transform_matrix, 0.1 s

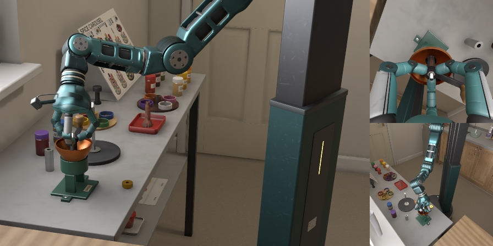R 281 490 138, 1 0 -100, 62 -79 1, 18, tips 0 -17 134, 15 9 135, -15 9 135. Base. Camera -842 1385 774, 59 -71 -38, -76 -65 4
matrix: 0.788 0.616 0.011 0.281 0.616 -0.788 0.000 0.490 0.009 0.006 -1.000 0.138; gripper: 0.018; thumb: 0.000 -0.017 0.134; index: 0.015 0.009 0.135; middle: -0.015 0.009 0.135
base: 0.000 0.000 0.000

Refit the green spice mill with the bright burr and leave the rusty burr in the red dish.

matrix: 0.788 0.616 0.010 0.281 0.616 -0.788 -0.002 0.489 0.007 0.007 -1.000 0.135; gripper: 0.020; thumb: 0.000 -0.019 0.134; index: 0.016 0.010 0.135; middle: -0.016 0.010 0.135
